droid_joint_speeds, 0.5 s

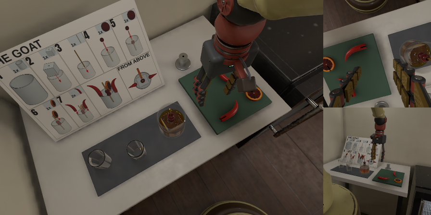R joints -12 8 39 84 0 49 9, 586 118 148, -1 0 -100, -5 100 0, 64. Torso joints 258. Camera 366 274 610, 41 -3 -91, -21 -97 -7

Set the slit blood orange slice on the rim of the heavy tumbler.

[0.36, 0.14, 0.06, -0.04, 0.00, -0.15, 0.06, 0.51, 0.000]
